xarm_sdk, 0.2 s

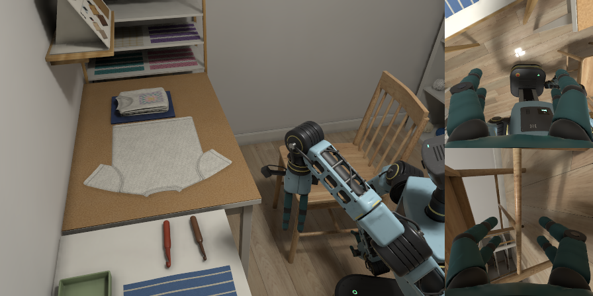R 96 -414 232, 24 -90 -37, -10 36 -93, 64, tips 19 -41 131, 19 39 131, -19 40 131, -19 -40 131. L 461 111 928, 0 0 -100, 0 -100 0, 112, tips 19 66 131, 19 -66 131, -19 -66 131, -19 66 131. Base. Camera 531 817 1640, 13 -79 -60, -99 -17 0
right.set_servo_cartesian([96.1, -413.6, 231.7, -111.9, 0.0, -165.1])
right.set_gripper_position(487)
right.move_thumb(18.7, -40.9, 131.3)
right.move_index(18.6, 39.3, 131.3)
right.move_middle(-18.6, 39.8, 131.3)
right.move_ring(-18.6, -39.8, 131.4)
left.set_servo_cartesian([460.8, 110.9, 927.7, -179.9, 0.2, 0.0])
left.set_gripper_position(850)
left.move_thumb(18.6, 66.1, 131.0)
left.move_index(18.6, -66.1, 131.1)
left.move_middle(-18.6, -66.1, 131.1)
left.move_ring(-18.6, 66.1, 131.0)
base.move(0.0, 0.0, 0.0)

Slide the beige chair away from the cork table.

right.set_servo_cartesian([105.0, -441.6, 222.3, -112.0, -0.1, -165.6])
right.set_gripper_position(455)
right.move_thumb(18.7, -40.9, 130.3)
right.move_index(18.6, 38.3, 131.3)
right.move_middle(-18.6, 39.8, 130.3)
right.move_ring(-18.6, -39.9, 130.4)
left.set_servo_cartesian([460.9, 110.9, 927.5, -180.0, 0.1, 0.0])
